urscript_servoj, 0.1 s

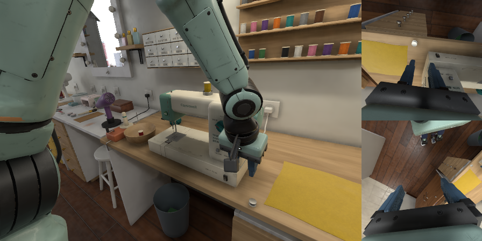R joints -22 -3 9 81 -20 107 24, 270 -170 493, 0 0 -100, 0 100 0, 94. L joints -32 24 -51 121 -32 18 55, 374 326 125, 23 25 -94, -66 75 4, 36. Torso joints 330. Camera 183 -5 422, 10 92 -39, 99 -14 -9
servoj([-0.3773, -0.0466, 0.1555, 1.4078, -0.3568, 1.8651, 0.4275]) # right
rq_move(0) # right
servoj([-0.5536, 0.4203, -0.8852, 2.1107, -0.5619, 0.3228, 0.9535]) # left
rq_move(158) # left
set_torso([0.330])

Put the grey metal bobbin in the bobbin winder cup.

servoj([-0.3772, -0.0463, 0.1555, 1.4071, -0.3563, 1.8661, 0.4275]) # right
servoj([-0.2597, 0.5496, -0.6004, 1.9976, -0.4309, 0.2942, 0.7835]) # left
